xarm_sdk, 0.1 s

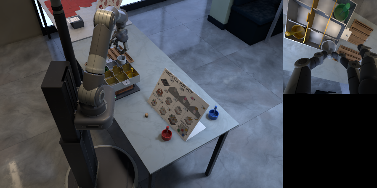R 169 600 1067, -5 3 -100, -78 63 6, 11, tips 0 -19 175, 30 95 177, 0 14 177, -30 95 176. Base. Camera 334 -921 2199, -1 69 -73, 100 1 0
arm.set_servo_cartesian([169.5, 600.1, 1067.4, 176.6, -0.5, -129.0])
arm.set_gripper_position(59)
arm.move_thumb(0.0, -19.5, 175.0)
arm.move_index(30.3, 94.6, 176.6)
arm.move_middle(0.0, 14.5, 177.5)
arm.move_ring(-30.3, 95.0, 176.4)
base.move(0.0, 0.0, 0.0)

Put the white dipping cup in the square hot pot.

arm.set_servo_cartesian([169.5, 600.4, 1049.1, 176.5, -0.6, -129.0])
arm.set_gripper_position(0)
arm.move_thumb(0.0, -10.9, 172.1)
arm.move_index(30.3, 94.2, 176.7)
arm.move_middle(0.0, 1.6, 172.3)
arm.move_ring(-30.3, 94.7, 176.6)
base.move(0.3, 0.0, 0.0)
